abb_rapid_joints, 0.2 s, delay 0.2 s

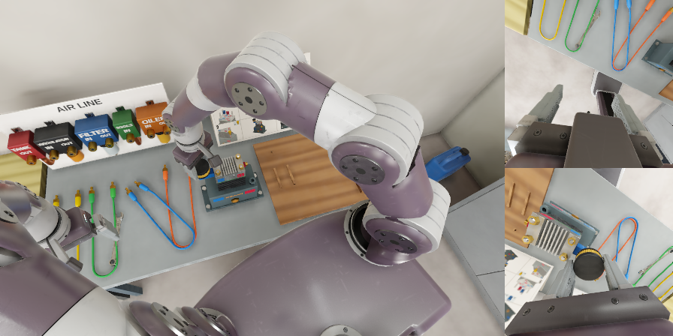R joints -28 39 28 75 1 38 2, 458 25 227, -1 0 -100, -43 90 1, 52. L joints 24 3 36 107 0 34 -24, 352 317 321, 0 0 -100, 0 -100 0, 94. Torso joints 868. Base. Camera 63 97 906, 41 -25 -88, -52 -85 0
T_ROB_R: MoveAbsJ [-28.0,39.0,28.1,75.3,0.6,38.0,2.0], vmax, fine, tool0;
T_ROB_R: g_MoveTo 51.5;
T_ROB_L: MoveAbsJ [23.6,3.4,36.0,106.6,0.1,34.0,-23.7], vmax, fine, tool0;
T_ROB_L: g_MoveTo 94.0;
Set_torso [868.2];
Set_base [0.0,0.0,0.0];

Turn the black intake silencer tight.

T_ROB_R: MoveAbsJ [-28.4,39.0,28.4,75.2,-0.7,37.5,54.7], vmax, fine, tool0;
T_ROB_R: g_MoveTo 45.7;
T_ROB_L: MoveAbsJ [23.6,3.6,36.0,106.4,0.0,34.1,-23.6], vmax, fine, tool0;
Set_base [0.0,-0.1,0.0];
